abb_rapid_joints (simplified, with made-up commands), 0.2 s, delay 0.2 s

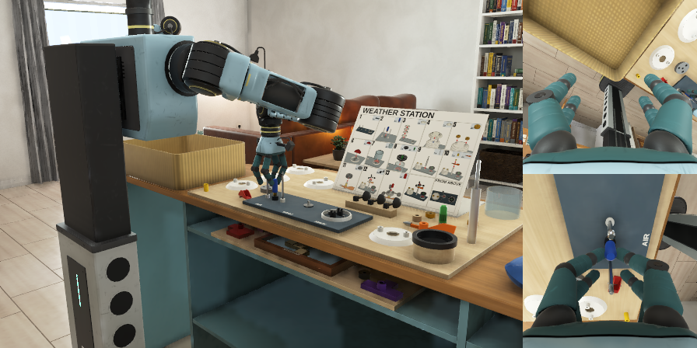R joints 66 31 -84 105 -111 89 73, 412 -66 944, -1 0 -100, -100 0 1, 9, tips 19 -11 130, 19 14 130, -19 24 131, -19 -23 131. L joints 106 84 -81 119 -76 110 -21, 368 358 1187, 0 0 -100, 53 -85 0, 91, tips 19 54 131, 19 -53 131, -19 -53 131, -19 53 131. Torso joints 789. Base. Camera -540 -1048 1292, 66 71 -23, 73 -68 -2
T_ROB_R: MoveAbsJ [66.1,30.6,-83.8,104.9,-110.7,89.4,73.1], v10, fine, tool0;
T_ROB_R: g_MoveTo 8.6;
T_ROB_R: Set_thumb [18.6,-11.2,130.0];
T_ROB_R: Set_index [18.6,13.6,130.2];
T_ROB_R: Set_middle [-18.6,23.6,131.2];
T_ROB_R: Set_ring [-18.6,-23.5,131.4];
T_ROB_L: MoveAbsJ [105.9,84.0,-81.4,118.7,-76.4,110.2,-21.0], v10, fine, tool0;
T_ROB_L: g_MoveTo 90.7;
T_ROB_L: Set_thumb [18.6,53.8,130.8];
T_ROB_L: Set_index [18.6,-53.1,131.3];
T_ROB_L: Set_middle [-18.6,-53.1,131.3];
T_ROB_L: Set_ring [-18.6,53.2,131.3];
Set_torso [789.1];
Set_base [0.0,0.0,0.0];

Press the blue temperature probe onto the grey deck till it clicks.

T_ROB_R: MoveAbsJ [65.1,30.3,-84.6,103.8,-112.0,88.0,72.6], v30, fine, tool0;
T_ROB_R: g_MoveTo 0.0;
T_ROB_R: Set_thumb [18.6,14.5,115.9];
T_ROB_R: Set_index [18.6,-27.4,99.5];
T_ROB_R: Set_middle [-18.6,23.2,131.4];
T_ROB_R: Set_ring [-18.6,-23.7,131.4];
T_ROB_L: MoveAbsJ [105.8,83.7,-81.5,118.4,-76.5,110.3,-21.0], v10, fine, tool0;
T_ROB_L: g_MoveTo 91.0;
T_ROB_L: Set_thumb [18.6,53.5,131.2];
T_ROB_L: Set_index [18.6,-53.6,131.3];
T_ROB_L: Set_middle [-18.6,-53.6,131.3];
T_ROB_L: Set_ring [-18.6,53.7,131.3];
